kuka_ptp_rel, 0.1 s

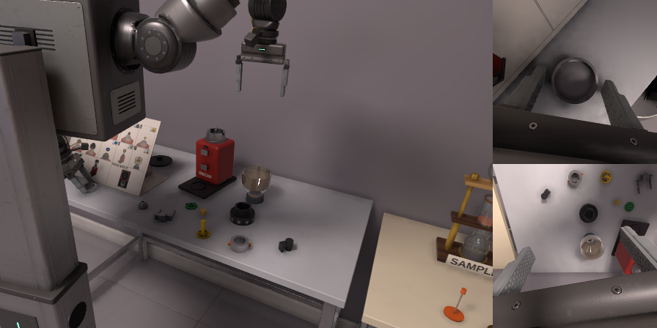R joints -5 133 8 139 -56 27 153, 319 -420 492, 0 0 -100, 0 100 0, 110. L joints 58 45 -118 90 -13 -4 -128, 426 247 22, 15 -48 -87, -95 -30 0, 72. Torso joints 909. Base. Camera -619 -575 703, 89 17 -42, 22 -97 6

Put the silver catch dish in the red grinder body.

L: PTP_REL {A1 0.01, A2 -0.01, A3 0.01, A4 0.03, A5 -0.02, A6 -0.06, A7 0.02}
L: GRIP(32.0)
